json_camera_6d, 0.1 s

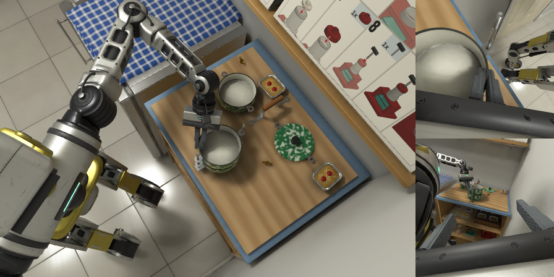R -360 398 650, 72 -60 35, 67 48 -56, 110. L -26 20 997, -10 85 52, -99 -16 6, 6. Base. Camera 1055, 0 -32 -95
{"right": {"position": [-0.360, 0.398, 0.650], "rotation": [-0.162, -0.639, -0.752, 0.674, 0.485, -0.557], "gripper": 0.110}, "left": {"position": [-0.026, 0.020, 0.997], "rotation": [-0.132, 0.505, -0.853, -0.986, -0.156, 0.060], "gripper": 0.006}, "base": [0.000, 0.000, 0.000]}

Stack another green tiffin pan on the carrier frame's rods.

{"right": {"position": [-0.360, 0.398, 0.650], "rotation": [-0.162, -0.639, -0.752, 0.674, 0.485, -0.557], "gripper": 0.110}, "left": {"position": [-0.025, 0.022, 1.004], "rotation": [-0.134, 0.506, -0.852, -0.986, -0.154, 0.064], "gripper": 0.000}, "base": [0.000, 0.000, 0.000]}
